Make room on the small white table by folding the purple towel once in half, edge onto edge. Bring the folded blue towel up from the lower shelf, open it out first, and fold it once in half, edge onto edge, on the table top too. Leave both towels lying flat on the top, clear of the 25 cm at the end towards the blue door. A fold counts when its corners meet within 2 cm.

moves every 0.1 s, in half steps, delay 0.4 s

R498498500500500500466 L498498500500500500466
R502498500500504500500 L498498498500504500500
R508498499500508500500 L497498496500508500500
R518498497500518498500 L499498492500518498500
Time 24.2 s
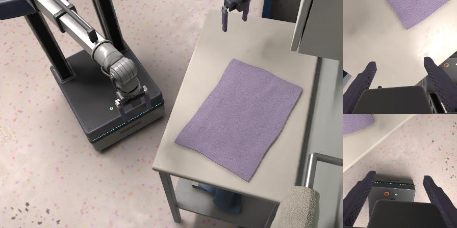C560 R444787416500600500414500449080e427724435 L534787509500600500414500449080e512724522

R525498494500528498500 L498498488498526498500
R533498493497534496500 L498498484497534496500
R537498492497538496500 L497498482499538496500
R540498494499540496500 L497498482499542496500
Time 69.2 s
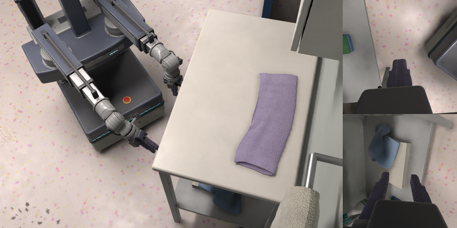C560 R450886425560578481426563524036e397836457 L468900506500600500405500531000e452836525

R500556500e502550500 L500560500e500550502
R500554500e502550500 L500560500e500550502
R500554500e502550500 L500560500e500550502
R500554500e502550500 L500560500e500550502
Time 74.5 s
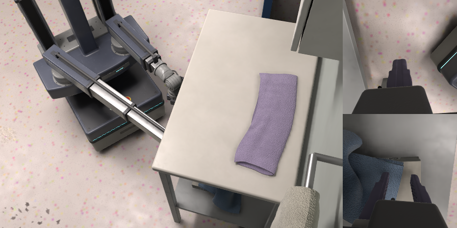C560 R493934408511599495412512546036e467872428 L468935506500600500405500531000e452872525

R500510500 L500510502
R500508500 L500508500
R500510500 L500510500
R500510500 L498510500
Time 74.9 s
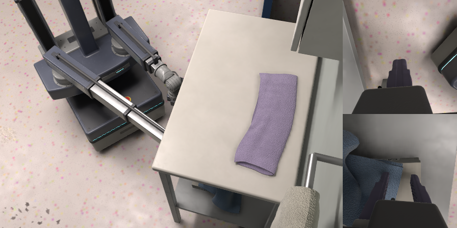C560 R493937408511599495412512546036e467875428 L468937506500600500405500531000e452875525

R498510500 L498510500
R500496500e500498500 L500496500e500498500
hold
hold
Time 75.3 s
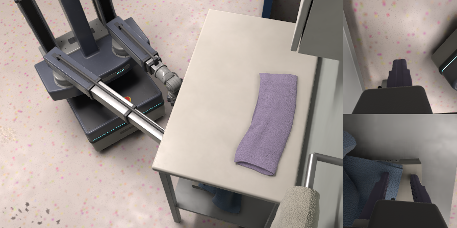C560 R493939408511599495412512546036e467876428 L468939506500600500405500531000e452876525

hold
hold
R502498498500500500492
R506498497500500500482
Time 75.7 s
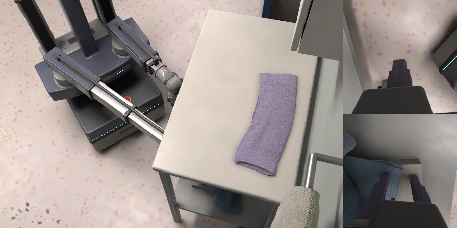C560 R493939408511599495412513546036e467877428 L468939506500600500405500531000e452877525

R509498495
R509498495500500500474
R508498497
R506498497500500502490
R508500497500500500494
R509500495500500500494
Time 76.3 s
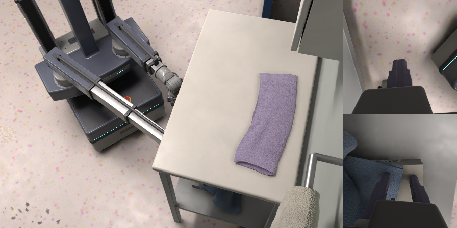C560 R494939408511599494412513546029e468877428 L468939506500600500405500531000e452877525

R508500497500500500494
hold
hold
R502500500502500500495
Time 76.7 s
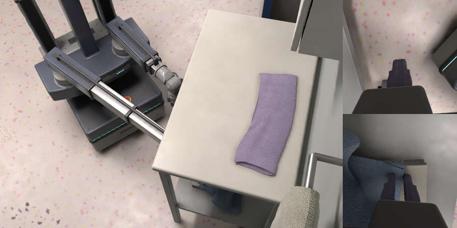C560 R496939407511599494412513546013e470877427 L468939506500600500405500531000e452877525

R502500500502500500495
R502500500500500500495
R502500500500500500500
hold
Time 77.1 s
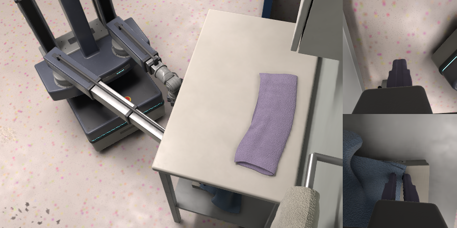C560 R496939407511599494412513546010e470877427 L468939506500600500405500531000e452877525

hold
R502496500 L500494500
R502484500e504484497 L500482500e500484500
R502464500e502466498 L500464500e500466500
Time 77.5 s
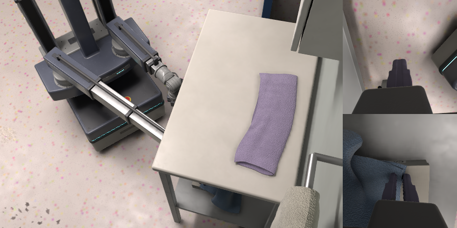C560 R496939407511599494412513545010e470877427 L468939506500600500405500531000e452877525

R502448500e502454498 L500446500e500454500
R500436500e498448498 L500436500e500448500
R500434500e496450501 L500434500e500450500
R498438500e498450500 L500438500e500450500
R498446500e502450498 L498446500e500450500
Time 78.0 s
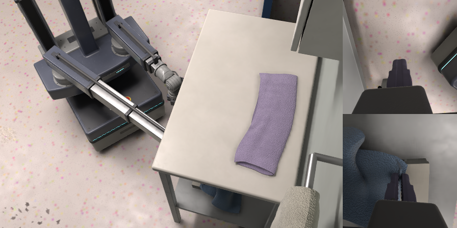C560 R497933407511599494412513545003e470871426 L468934506500600500405500531000e452871525

R498464500e504466497 L498464500e500466500
R500484500
hold
hold
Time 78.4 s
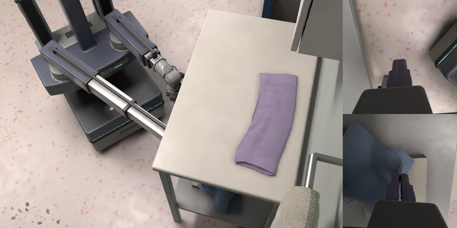C560 R497923407511599494412513546003e470861426 L468924506500600500405500531000e453861525

L500498500
hold
R500498500500500500497
hold
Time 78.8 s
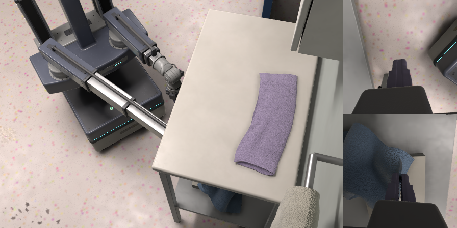C560 R497922407511599494412512546003e470859426 L468922506500600500405500531000e452859525

hold
hold
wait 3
R496496503499500496500
R491494505496500488500
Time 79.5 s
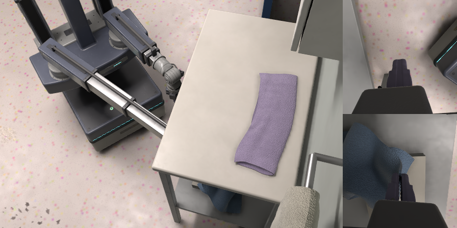C560 R497922407511599494412512546003e471859426 L468922506500600500405500531000e452859525

R481488511495498479500
R472484516492496471500
R465476521489496467500
R461470526488496463500
R456466529488496463500
R452462527486496464500
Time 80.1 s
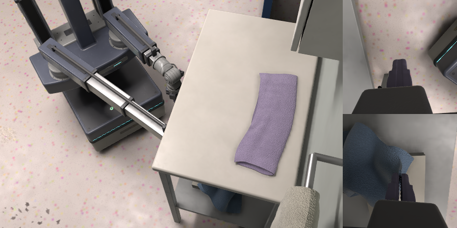C560 R495921408518598493413519545003e465859429 L468922506500600500405500531000e452859525

R448456530486496464500
R446452532486496464500
R440448533486496464500
R439444535484494464500
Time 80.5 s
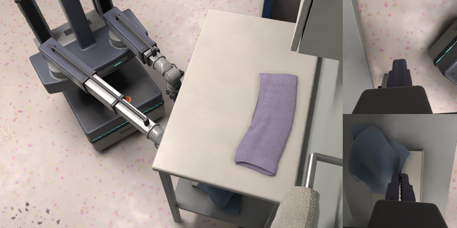C560 R487915413543589486420544540003e439859440 L468922506500600500405500531000e452859525

R437440536484494464500
R433436538485496466500
R427434541485496466500
R424432544485496466500
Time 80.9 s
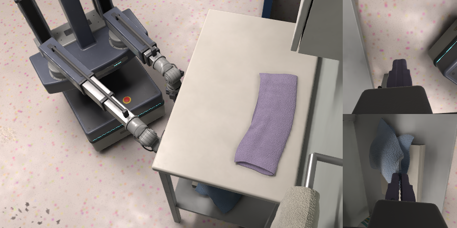C560 R476907419563575480432566532003e417859452 L468922506500600500405500531000e452859525

R419432542485496468500
R419434542485498470500
R427440539486498474500
R437446536487498478500
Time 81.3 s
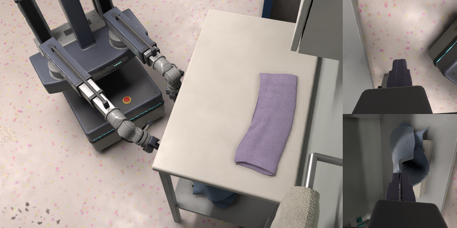C560 R463895427579557475448582522003e395859463 L468922506500600500405500531000e452859525

R454460527489498483500
R470474517494500489500
R487486506
hold
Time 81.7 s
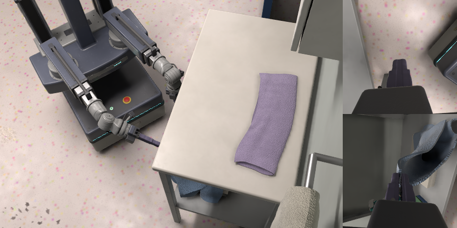C560 R449884434587540472463592514003e380859472 L468922506500600500405500531000e452859525

R500498500
hold
hold
hold
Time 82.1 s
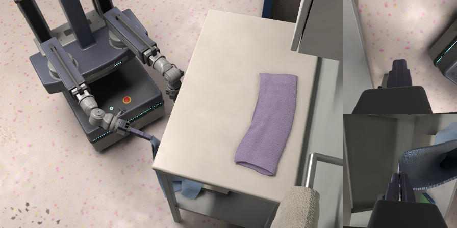C560 R442879438590531470471595510003e372859477 L468922506500600500405500531000e452859525

hold
hold
hold
R500496500
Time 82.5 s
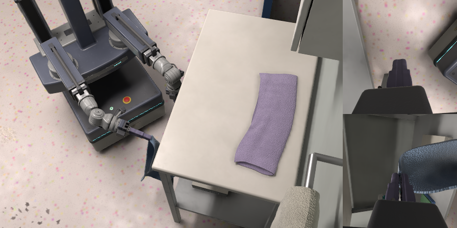C560 R442879438590531470471595510003e372859477 L468922506500600500405500531000e452859525

R500492500 L500494500
R500486500e500488498 L500488500e500488500
R500478500e500480498 L500480500e500480500
R500472500e500474498 L500472500e500474500
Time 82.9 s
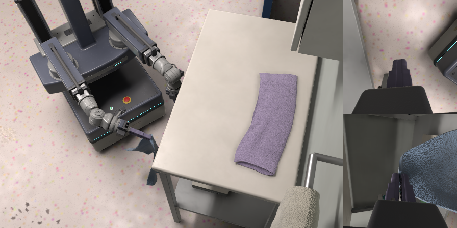C560 R443879438590531471471595510003e372859477 L468922506500600500405500531000e452859525

R500464500e500466498 L500464500e500466500
R500458500e500460498 L500458500e500460500
R500450500e500456500 L500452500e500456500
R500444500e498452500 L500446500e500452500
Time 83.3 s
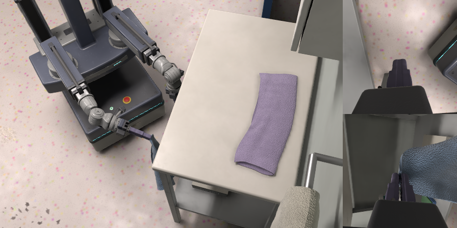C560 R443876438590531471471595510003e372856477 L468920506500600500405500531000e452856525

R500438500e498450500 L500438500e500450500
R500434500e496450501 L500434500e500450500
R500438500e498450500 L500436500e500450500
R500440500e498450500 L500436500e500450500
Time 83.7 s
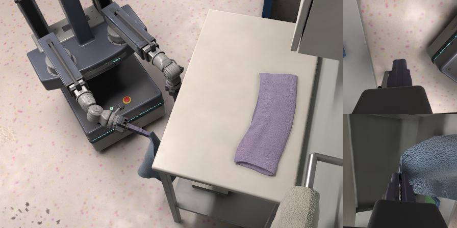C560 R443868438590531471471595510003e372848477 L468912506500600500405500531000e453848525

R500444500e500450500 L500436500e500450500
R500442500e498450500 L500434500e500450500
R498442500e498450500 L498436500e500450500
R498444500e498450500 L498436500e500450500
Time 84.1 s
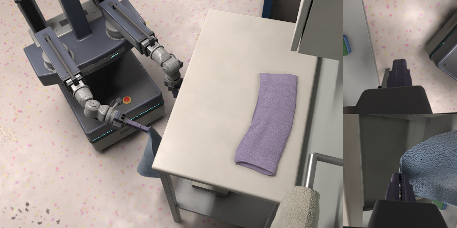C560 R443859438591529470472596509003e372840477 L468903506500600500405500531000e453840525

R500444500e500450500 L500436500e500450500
R500444500e500450500 L500436500e500450500
R500442500e500450500 L500436500e500450500
R500442500e498450500 L500434500e500450500
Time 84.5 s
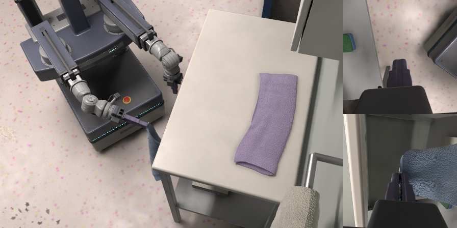C560 R443847438591529470472596509003e372828477 L468892506500600500405500531000e452828525

R500440500e500450500 L500434500e500450500
R500440500e498450500 L500434500e500450500
R500444500e500450500 L500436500e500450500
R500444500e500450500 L500436500e500450500
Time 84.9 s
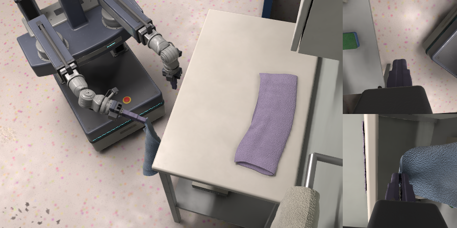C560 R443839438591530470472596509003e372820477 L468883506500600500405500531000e452820525

R500442500e500450500 L500434500e500450500
R500442500e498450500 L500434500e500450500
R500442500e498450500 L500434500e500450500
R500442500e498450500 L500434500e500450500
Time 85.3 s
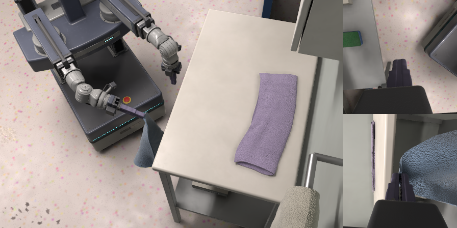C560 R443827438591529470472596509003e372808477 L468872506500600500405500531000e452808525

R498442500e498450500 L500434500e500450500
R498442500e498450500 L500436500e500450500
R500444500e500450500 L500436500e500450500
R500442502e500450500 L500436500e500450500
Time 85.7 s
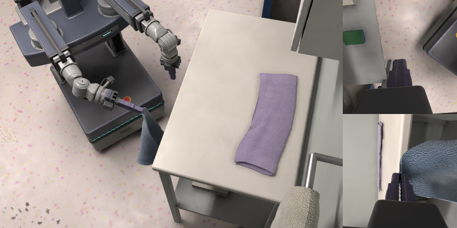C560 R443817438591529470472596509003e372798477 L468862506500600500405500531000e453798525

R500442502e500450500 L500434500e500450500
R500442500e498450500 L498434500e500450500
R500442500e500450498 L498436500e500450500
R500442500e500450498 L500434500e500450500
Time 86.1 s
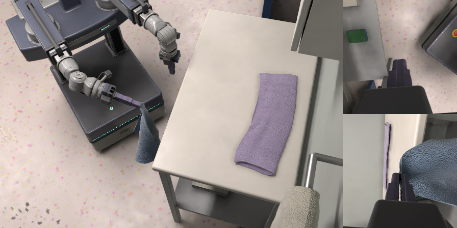C560 R443807438591529470472596509003e372788477 L468852506500600500405500531000e453788525

R500444500e500450498 L500436500e500450500
R500444500e500450498 L500436500e500450500
R500442500e500450498 L500436500e500450500
R500446500e500450498 L500438500e500450500
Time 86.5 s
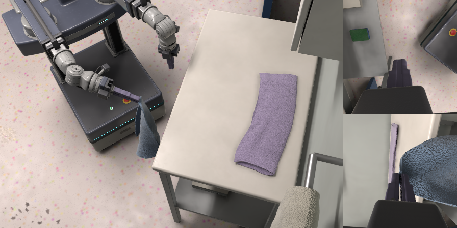C560 R443799438591529470472596509003e372780477 L468843506500600500405500531000e452780525

R500450500e500450498 L500444500e500450500
R500458500e502454498 L500452500e500454500
R500466500e500464498 L500462500e500464500
R500476500e500476498 L500474500e500476500
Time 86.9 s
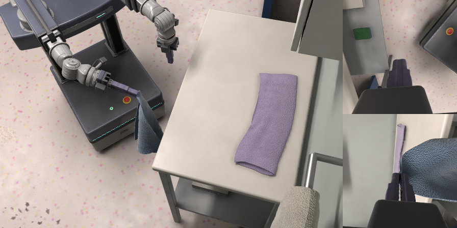C560 R443787438591529470472596509003e372768477 L468832506500600500405500531000e452768525

R498484500e500486500 L500486500e500486500
L500492500
hold
hold
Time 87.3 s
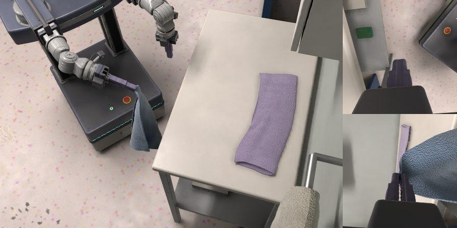C560 R443781438590531471471595510003e373761477 L468824506500600500405500531000e453761525

hold
hold
hold
R515496504 L500498500500498500540
